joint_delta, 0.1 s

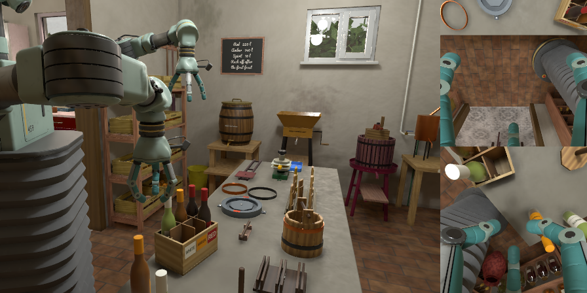R joints 102 42 -105 123 -115 95 -33, 412 -172 260, 0 1 -100, -11 -99 -1, 40, tips 0 -28 146, 24 14 146, -24 14 147. L joints 122 39 -106 77 -111 125 -98, 540 285 474, 0 0 -100, 0 -100 0, 142, tips 0 82 147, 71 -41 147, -71 -41 147. Torso joints 411. Base. Camera 428 -874 536, 20 96 -22, 98 -20 2

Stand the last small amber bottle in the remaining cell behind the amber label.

R519608467554482504439499t500500500i500500500m500500500 B500500500
